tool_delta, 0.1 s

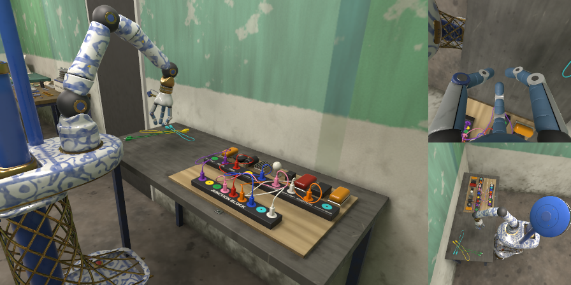R -258 394 1260, -23 97 -4, 82 22 53, 24, tips 0 -20 147, 17 10 147, -17 10 146. Base. Camera 558, 0 37 93, 100 -1 0

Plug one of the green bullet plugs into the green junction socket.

R568500508511500503500t500500500i500500500m500500500 B500500500
